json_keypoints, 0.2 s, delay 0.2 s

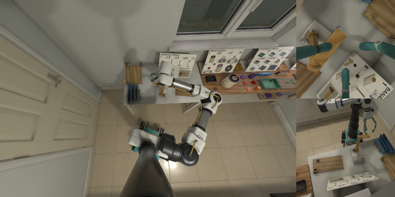R 530 103 355, 27 21 -94, 85 41 34, 58, tips 0 -35 199, 31 18 200, -30 17 199. Base. Camera 43 13 1138, 34 12 -93, 33 -94 0
{"arm": {"points": [497.4, 78.0, 467.5, 497.2, 87.2, 341.8, 562.9, 119.1, 367.9], "thumb": [0.0, -35.1, 199.3], "index": [30.6, 17.9, 199.5], "middle": [-30.4, 17.4, 199.4]}, "base": [0.0, 0.0, 0.000]}

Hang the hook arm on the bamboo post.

{"arm": {"points": [532.3, 73.4, 463.5, 502.0, 66.2, 341.3, 576.2, 87.8, 346.2], "middle": [-30.1, 17.2, 199.3]}}
